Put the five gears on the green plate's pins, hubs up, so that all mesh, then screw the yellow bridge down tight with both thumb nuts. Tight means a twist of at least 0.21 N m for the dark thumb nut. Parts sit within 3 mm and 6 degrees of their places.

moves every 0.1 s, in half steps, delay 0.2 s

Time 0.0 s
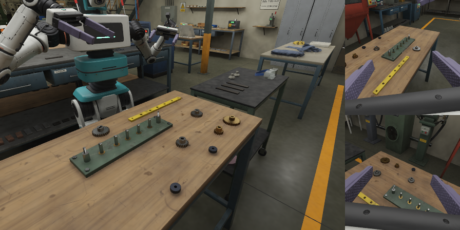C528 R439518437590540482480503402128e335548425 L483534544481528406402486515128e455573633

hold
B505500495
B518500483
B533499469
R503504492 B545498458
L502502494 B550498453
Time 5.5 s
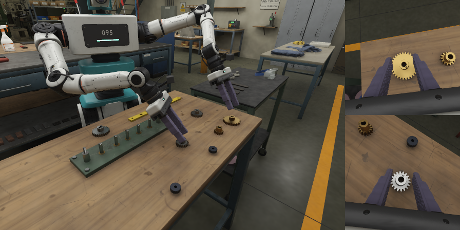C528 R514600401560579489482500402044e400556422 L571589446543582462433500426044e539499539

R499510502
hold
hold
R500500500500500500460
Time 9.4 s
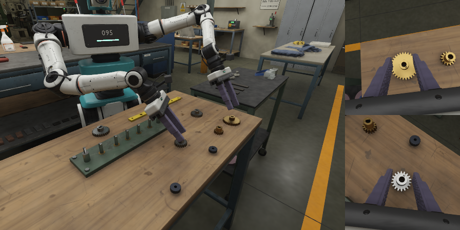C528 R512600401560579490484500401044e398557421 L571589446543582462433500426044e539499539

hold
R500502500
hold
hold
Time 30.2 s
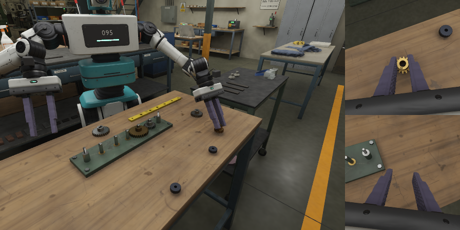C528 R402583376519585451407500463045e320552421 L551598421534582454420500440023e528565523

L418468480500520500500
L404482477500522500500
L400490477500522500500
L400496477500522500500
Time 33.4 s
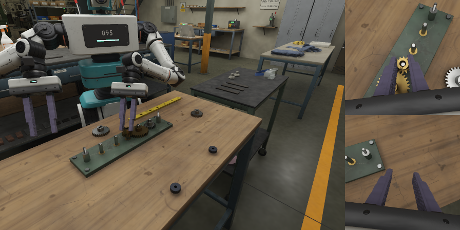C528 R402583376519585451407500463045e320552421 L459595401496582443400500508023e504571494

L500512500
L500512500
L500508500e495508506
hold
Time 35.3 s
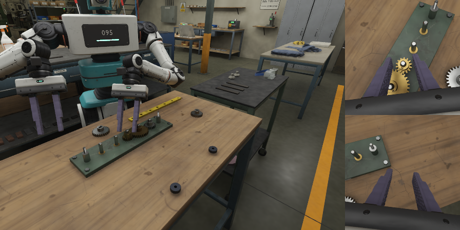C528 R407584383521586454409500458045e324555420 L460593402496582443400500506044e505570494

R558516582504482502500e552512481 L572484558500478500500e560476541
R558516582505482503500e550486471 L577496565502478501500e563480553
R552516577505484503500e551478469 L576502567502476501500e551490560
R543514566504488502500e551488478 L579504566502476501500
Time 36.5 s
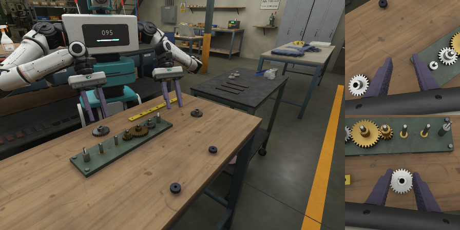C528 R430591417528589464422500438045e347555411 L509588443525582449411500455044e532561537

L567502558500480500500
L558502549503482499500
L545502540503486499500
L534502530500490500500
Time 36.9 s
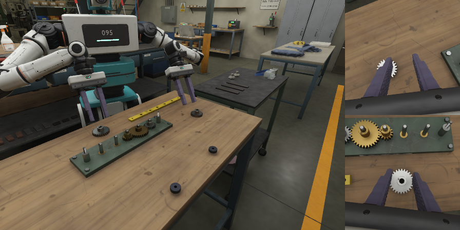C528 R430591417528589464422500438045e347555411 L526589458534582454420500440044e535553554

L522502520500492500500
hold
hold
hold
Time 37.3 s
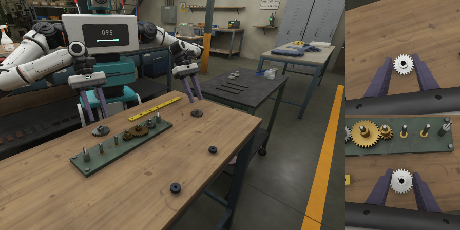C528 R430591417528589464422500438045e347555411 L531589462537582456424500435044e536549559

hold
R498514499
R497528501500498500500
R497534501
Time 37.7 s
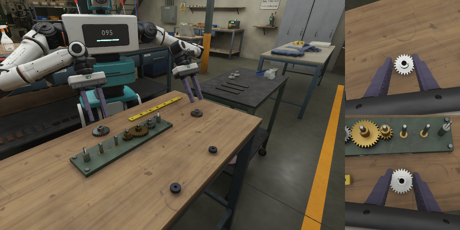C528 R430592417528589464422500438045e346555411 L531589462537582456424500435044e536549559

R498534499
R498532499
R500526500
R500520500
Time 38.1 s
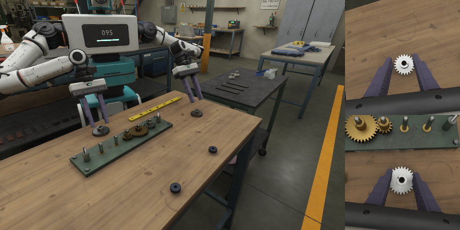C528 R430599416528589464422500437045e343558413 L531589462537582456424500435044e536549559

R500514500
R498508499
hold
hold
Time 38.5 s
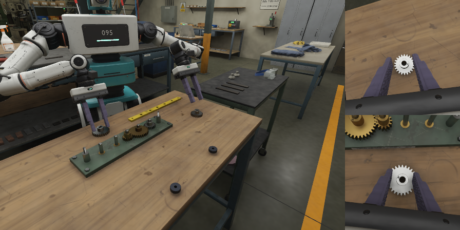C528 R429603416528589464422500437045e342559414 L531589462537582456424500435044e536549559

hold
R502500501500498500460
R502500501500498500460
R500500500500500500460
R500500500500500500460
R500500500500500500477
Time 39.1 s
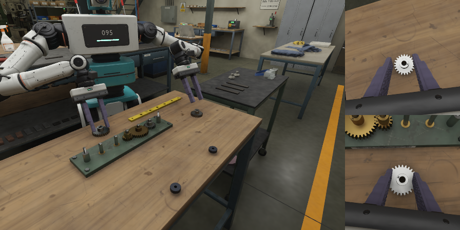C528 R430603416528589465423500437032e342559414 L531589462537582456424500435044e536549559

hold
R500492500
R500476500
R507456495
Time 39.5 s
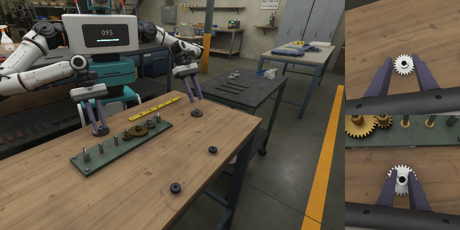C528 R429603417528589465422500437024e342559414 L531589462537582456424500435044e536549559

R516442486501498498500
R529440468500496500500
R547446450498494499500
R559456438498494499500 L502500501
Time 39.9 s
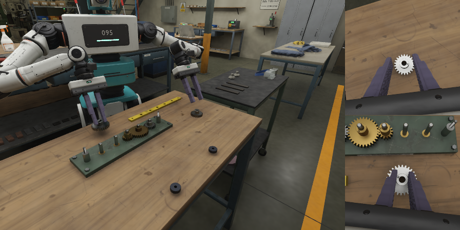C528 R433591413529589466424500436024e347554411 L531589462537582456424500435044e536549559

R566466434498494499500
R562476437499494497500
R554484444499496497500
R540498459498496499500
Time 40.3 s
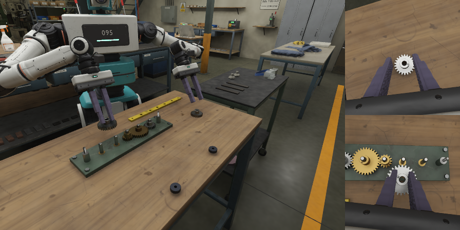C528 R447584399530589467427500432024e357550407 L531589462537582456424500435044e536549559

R524512474498496499500
R511516487
hold
hold
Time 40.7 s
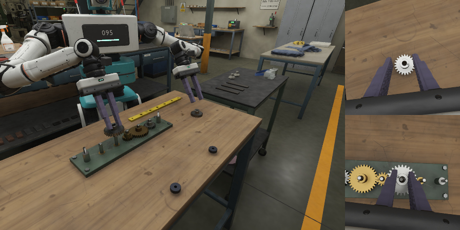C528 R453586392532589468428500430024e360550407 L531589462537582456424500435044e536549559

hold
R500506500 L502514496
R500514500500498500500 L506528492
R500516500 L507536490
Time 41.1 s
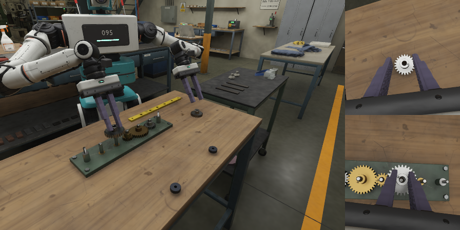C528 R453587392532589467428500430024e360550407 L532590462537582456424500435044e536549559

R499516502 L504538491
R499518502 L503534495
R499518502 L503530499
R500518500 L500524500
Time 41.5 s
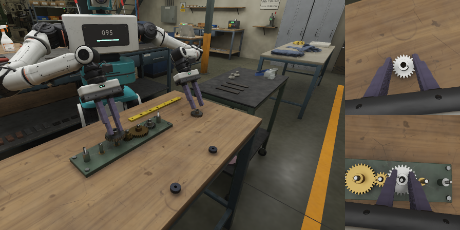C528 R453591392532589468429500430024e359552408 L533598460537582457424500435044e534552559

R500518500 L500516500
R499518502 L498508499
R499514502 L500502500
R500512500
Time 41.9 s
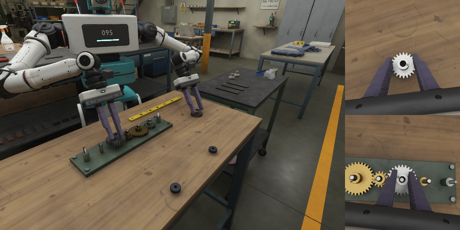C528 R453596392532589468429500430024e358554409 L533602460537582456424500435044e534554560

R500510500
R500508500
R499506502
hold
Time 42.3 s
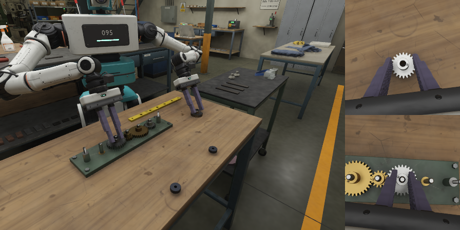C528 R453598392532589468429500430024e358555410 L533602460537582456424500435044e534553560

hold
R500500500
hold
R500502500500500500521 L500500500500502500460
L500500500500502500460
L500500500500500500460
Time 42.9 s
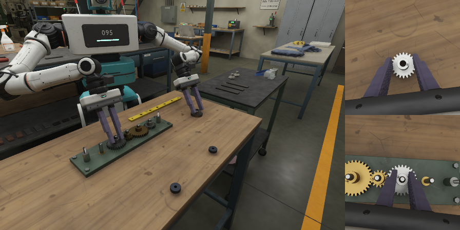C528 R453599392532589468429500430024e358555410 L533602460537582456423500436044e534553560

L500500500500500500461
L500500500
hold
R500498500 L500498500
R500484500 L500484500
R500466500 L499466497
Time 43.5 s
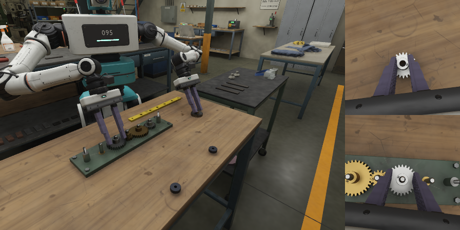C528 R453599392532589468429500430045e358555410 L533602460537582456423500436023e534553560

R495452493500502500500 L493446492500502500500
R488442479498506499500 L481436484500506500500
R474444454497512496500 L461438465498510499500
R462454432494516495500 L441448447498514499500
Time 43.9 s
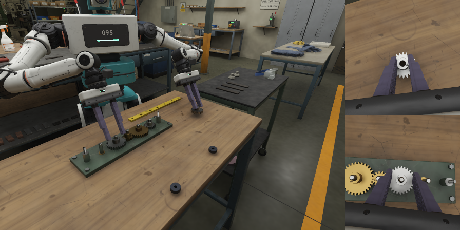C528 R452591391532589467428500431045e358551408 L532594459536582456422500437023e535552556

R451472418494516495500 L429464436500518500500
R448486410494516495500 L423478431500518500500
R447496407494518495500 L421488430498518499500e481520402
R447500407493518496500 L421492430498518499500e488498412
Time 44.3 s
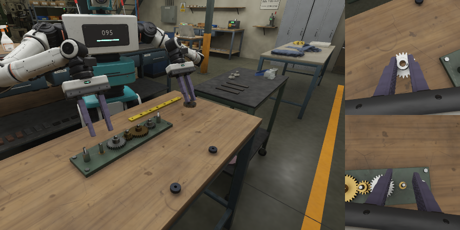C528 R443582375531586460420500439045e350547407 L518584447531582452416500446023e533560535

R448500410493518496500 L421492430499518502500e490480415
R450500415491516496500 L419492429499520502500e485478417
R456500427493514496500 L418492431499520502500e473488418
R463500439495512497500 L418492431499518502500e472484421
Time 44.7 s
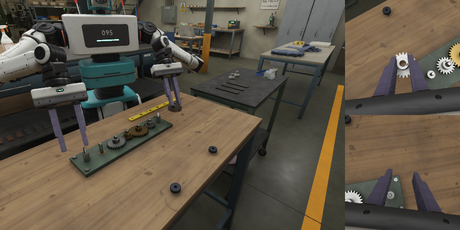C528 R431582355527583452413500451045e343546408 L501582431524582448409500458023e530557514

R474498454495510497500 L420492432497518501500e470472425
R481500466496508498500 L420492432498518499500
R488500483 L420492432499518502500
R496500494 L420492432499518502500
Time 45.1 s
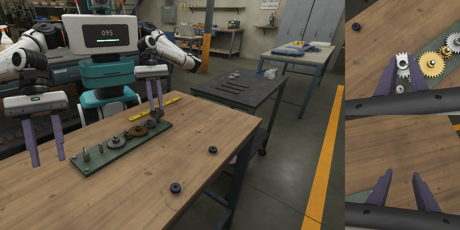C528 R424582342525581446409500458045e341545409 L482581415517582445404500471023e522553497

L420492432497520501500
L421492430497520501500
L423494431497518501500
L424498436498516499500
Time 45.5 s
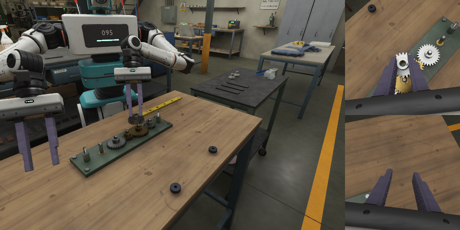C528 R423582341524580446409500459045e341545409 L464580400508582444401500486023e510550483

L433504445497514501500
L447510454499512502500
L468518471499510502500
L485522486497508501500
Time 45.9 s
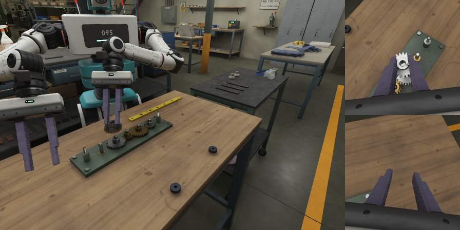C528 R423582341524580446409500459045e341545409 L448581386502582443400500497023e498547474

L495516496
hold
hold
hold
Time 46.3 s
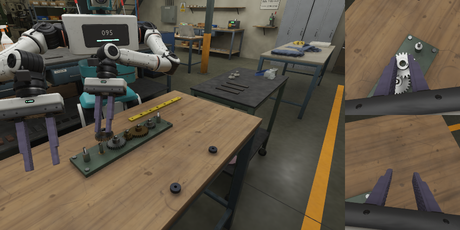C528 R423582341524580446409500459045e341545409 L445584383499582442400500502023e496549474

L491504491
L481508484500502500500
L482512487
L490514493
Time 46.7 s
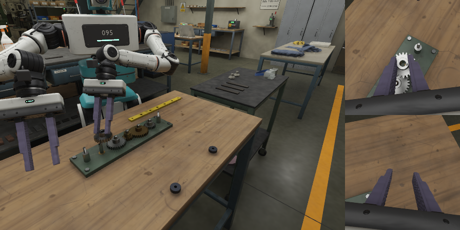C528 R423582341524580446409500459045e341545409 L443586381499582443400500502023e494549473

L495516496
L498516499
L499516502
L502520501
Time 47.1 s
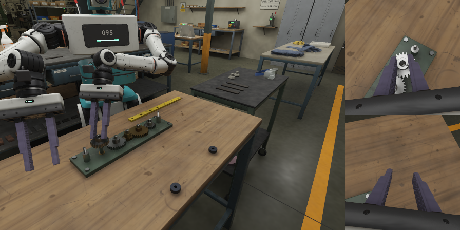C528 R423582341524580446409500459045e341545409 L441589380498582442400500503023e492550473

L500520500
L500520500
L500516500
L500514500
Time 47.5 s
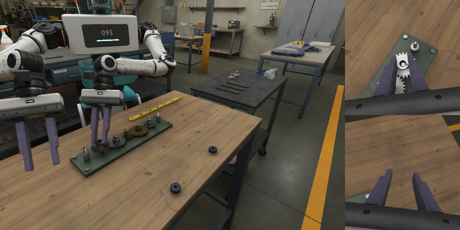C528 R423582341524580446409500459045e341545409 L442594380499582443400500503023e492552474

L502512501
L500512500
L500510500
L500508500
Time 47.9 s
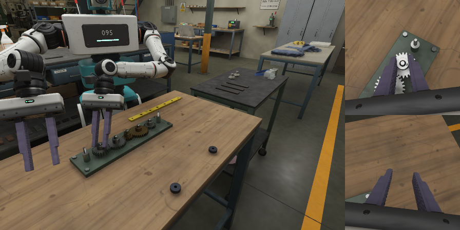C528 R423582341524580446409500459045e341545409 L442597380498582442400500503023e492554474

hold
hold
L500502500500500500521
hold
hold
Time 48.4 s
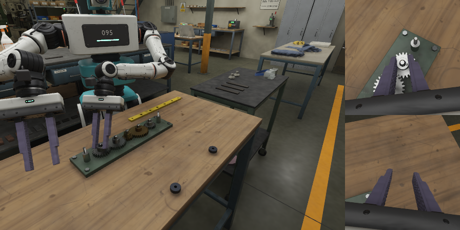C528 R423582341524580446409500459045e341545409 L442598380499582442400500503023e492554475

hold
hold
hold
L502492501
L501474503
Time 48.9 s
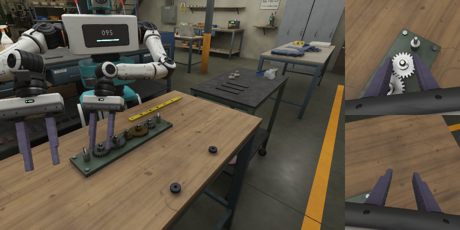C528 R423582341524580446409500459045e341545409 L442599380499582442400500503044e492554475

L504460511503504499500
L511454528507508499500
L521458553512512499500
L533476578516516499500
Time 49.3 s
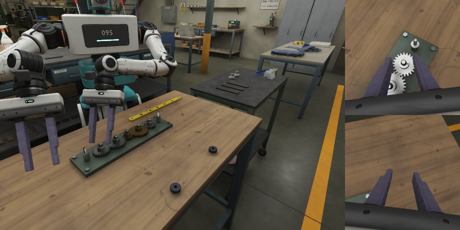C528 R423582341524580446409500459045e341545409 L443591383497583444400500506044e495551474

L540492595519520498500
L542504601520522496500
L541508603520520496500
L543510603521520497500e552508548
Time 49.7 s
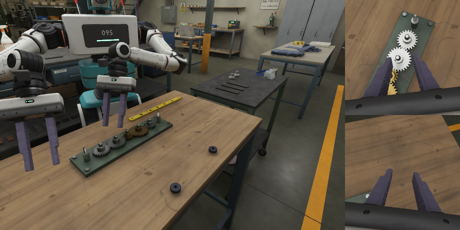C528 R423582341525580446409500459045e341545409 L451588403492589455402501520044e509550482

L545512604522522495500
L545510604521522494500
L545508604519522494500
L545508604520522492500
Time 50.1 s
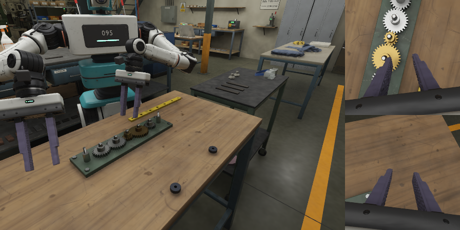C528 R423582341525580446409500459045e341546409 L461589426489595470406500535044e520551494

L545510604520520492500
L545510603520520492500e541482558
L545508603519522489500e542464556
L545508603519520489500
